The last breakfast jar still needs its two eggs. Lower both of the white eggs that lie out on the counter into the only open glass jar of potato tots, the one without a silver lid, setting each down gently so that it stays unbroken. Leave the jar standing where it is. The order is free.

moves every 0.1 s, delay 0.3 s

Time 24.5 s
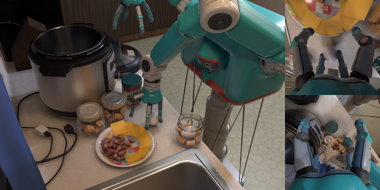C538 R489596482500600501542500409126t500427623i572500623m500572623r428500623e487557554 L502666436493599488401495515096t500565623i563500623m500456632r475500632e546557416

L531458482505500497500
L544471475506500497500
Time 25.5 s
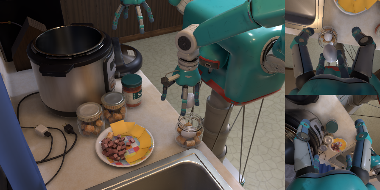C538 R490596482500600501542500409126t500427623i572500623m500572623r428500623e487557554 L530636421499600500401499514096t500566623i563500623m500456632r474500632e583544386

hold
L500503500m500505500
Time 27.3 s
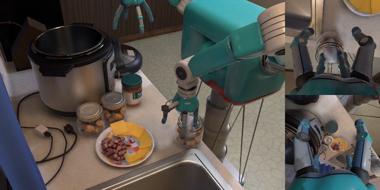C538 R489596482500600501542500409126t500427623i572500623m500572623r428500623e487557553 L531659418500600500401500514096t500566623i563500623m500457632r473500632e571557380

hold
Lm500497500r501500500
Lr501500500
Lr499500500
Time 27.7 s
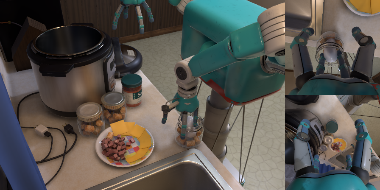C538 R489596482500600501542500409126t500427623i572500623m500572623r428500623e487557554 L531659418500600500401500514096t500566623i563500623m500457632r473500632e571557380

hold
hold
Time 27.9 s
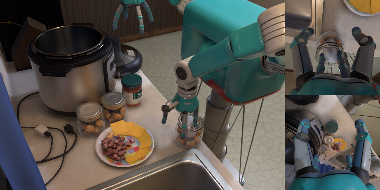C538 R489596482500600501542500409126t500427623i572500623m500572623r428500623e487557554 L531659418500600500401500514096t500566623i563500623m500457632r473500632e571557380

Lm500499500
Lm500499500
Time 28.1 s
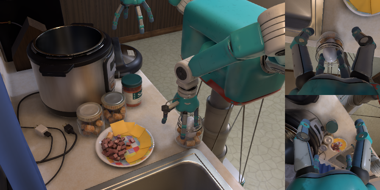C538 R489596482500600501542500409126t500427623i572500623m500572623r428500623e487557554 L531659418500600500401500514097t500566623i563500623m500455632r474500632e571557380

Lm500499500r501500500
Lm500499500
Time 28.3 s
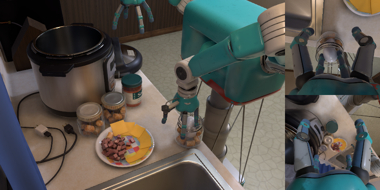C538 R489596482500600501542500409126t500427623i572500623m500572623r428500623e487557554 L531659418500600500401500514098t500566623i563500623m500454632r473500632e571557380

Lm500499500
Lm500499500
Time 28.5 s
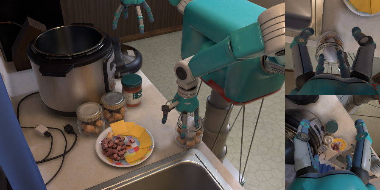C538 R489596482500600501542500409126t500427623i572500623m500572623r428500623e487557554 L531659418500600500401500514099t500566623i563500623m500454632r472500632e571557380

Lm500499500
L500498501
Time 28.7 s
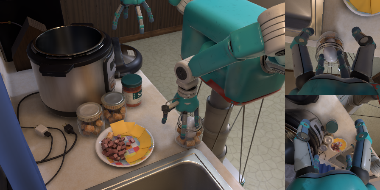C538 R489596482500600501542500409126t500427623i572500623m500572623r428500623e487557554 L531659418500600500401500514099t500566623i563500623m500453632r473500632e571557380

L500494501
L500489501
L501485501
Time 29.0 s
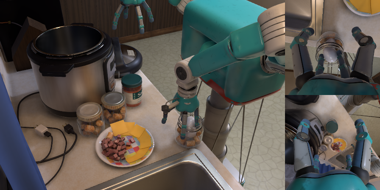C538 R489596482500600501542500409126t500427623i572500623m500572623r428500623e487557554 L531659418500600500401500514100t500566623i563500623m500452632r473500632e571557380

L501481501m500499500
L500474500
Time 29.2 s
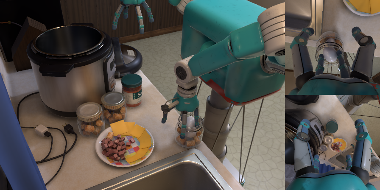C538 R489596482500600501542500409126t500427623i572500623m500572623r428500623e487557554 L531658418500600500401500514100t500566623i563500623m500452632r473500632e571557380

L500468500
L501460501
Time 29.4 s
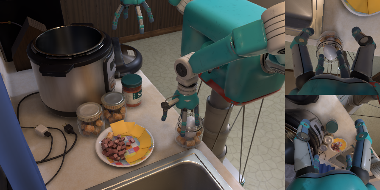C538 R489596482500600501542500409126t500427623i572500623m500572623r428500623e487557554 L531656418500600500401500514100t500566623i563500623m500452632r473500632e573556380

L502455501
L501456501e520487503
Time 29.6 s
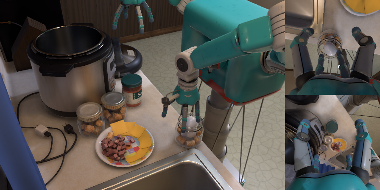C538 R489596482500600501542500409126t500427623i572500623m500572623r428500623e487557554 L531650418500600500401500514101t500566623i563500623m500452632r473500632e576554380

L501461500m500499500
L501472500
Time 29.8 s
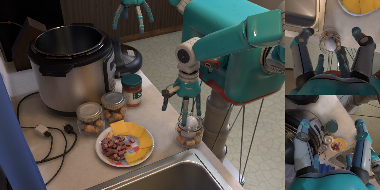C538 R489596482500600501542500409126t500427623i572500623m500572623r428500623e487557554 L531642418500600500401500514101t500566623i563500623m500451632r473500632e580552379

L501482500
L500491501
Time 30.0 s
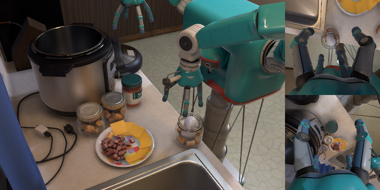C538 R490596482500600501542500409126t500427623i572500623m500572623r428500623e487557554 L531633419500600500401500514101t500566623i563500623m500451632r473500632e585549380

hold
L501499500
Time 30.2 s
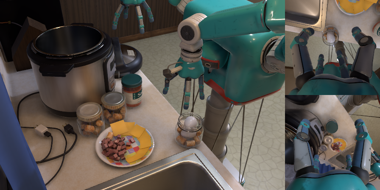C538 R490596482500600501542500409126t500427623i572500623m500572623r428500623e487557554 L531626419500600500401500514101t500566623i563500623m500451632r473500632e588548380

Lm500499500
L501499500r499500500
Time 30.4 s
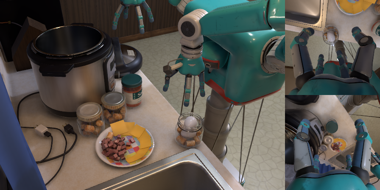C538 R490596482500600501542500409126t500427623i572500623m500572623r428500623e487557554 L531625418500600500401500514102t500566623i563500623m500451632r473500632e588547380

Lt500501500i501500500m500496499r493500500
Lt500504501i505500501m500489497r477500499
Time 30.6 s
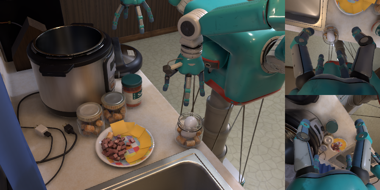C538 R489596482500600501542500409126t500427623i572500623m500572623r428500623e487557554 L531624419500600500401500514102t500566623i563500623m500450632r473500632e588547380

Lt500505501i508500500m500482494r463500495
Lt500505500i508500500m500479492r462500492
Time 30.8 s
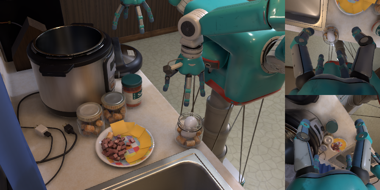C538 R490596482500600501542500409126t500427623i572500623m500572623r428500623e487557554 L531624418500600500401500514102t500566623i563500623m500450632r473500632e588547380

Lt500504500m500482493r471500492
Lm500487494
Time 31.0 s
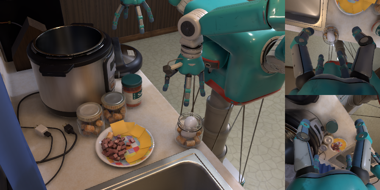C538 R489596482500600501542500409126t500427623i572500623m500572623r428500623e487557554 L531624419500600500401500514105t500567623i564500623m500449631r467500632e588547380

Lt500501500
Lm500494496r497500498
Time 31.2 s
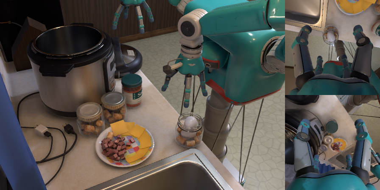C538 R490596482500600501542500409126t500427623i572500623m500572623r428500623e487557554 L531624419500600500401500514114t500570624i569500623m500443630r450500631e588547380

Lm500495497
Lm500495497
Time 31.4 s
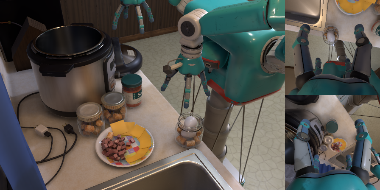C538 R489596482500600501542500409126t500427623i572500623m500572623r428500623e487557554 L531624419500600500401500514126t500573623i573500623m500433627r430500625e588547380

Lm500495497
Lm500495497
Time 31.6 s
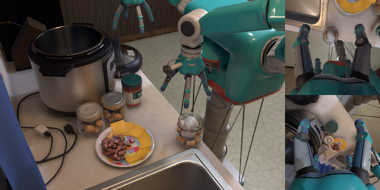C538 R490596482500600501542500409126t500427623i572500623m500572623r428500623e487557554 L531624419500600500401500514126t500573624i573500623m500432626r428500624e588547380

Lm500495497
Lm500495497
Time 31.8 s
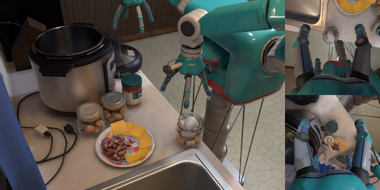C538 R490596482500600501542500409126t500427623i572500623m500572623r428500623e487557554 L531624419500600500401500514126t500573623i573500623m500432626r428500623e588547380

Lm500496497
Lm500496497
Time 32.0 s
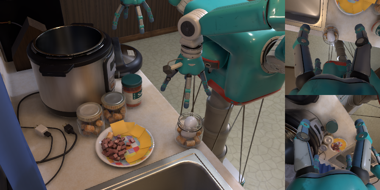C538 R490596482500600501542500409126t500427623i572500623m500572623r428500623e487557554 L531624419500600500401500514126t500573623i573500623m500432626r428500623e588547380

Lm500496497
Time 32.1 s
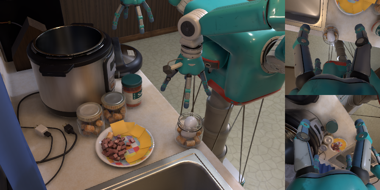C538 R490596482500600501542500409126t500427623i572500623m500572623r428500623e487557554 L531624419500600500401500514126t500573623i573500623m500432626r428500623e588547380

Lm500496497
Lm500495497
Lm500495497
Lm500495497
Lm500496497
Lm500496497
Lm500496497
Lm500496497
Lm500495497
Lm500495497
Lm500495497
Lm500496497
Lm500496497
Lm500496497
Lm500496497
Lm500496497
Lm500496497
Lm500495497
Lm500495497
Lm500495497
Lm500496497
done
